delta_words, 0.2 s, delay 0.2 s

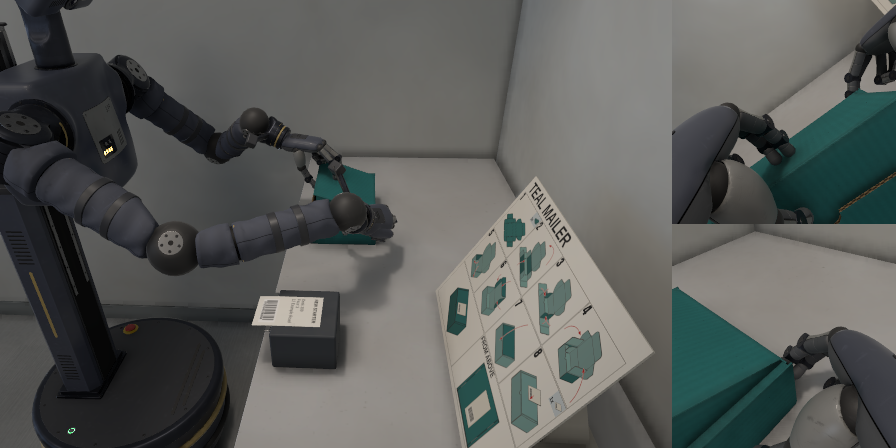R 57 574 959, -26 74 62, 92 0 39, 71, tips 15 4 124, 24 90 125, 7 89 125, -10 40 66, -21 39 60. L -34 519 1106, 43 89 -15, -88 45 16, 47, tips 15 -14 125, 24 -76 126, 7 -77 126, -9 -41 64, -21 -39 58. Base. Camera 1380, -1 51 86, 100 1 0

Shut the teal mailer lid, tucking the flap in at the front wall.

R down 1 tipaway 0 close 1t500500500i500497500m500500500r500500500l500500500 L left 23 up 12 away 1 tipaway 3 tipleft 19 open 4t500502500i500499500m500499500r500500500l500500501 B500500500
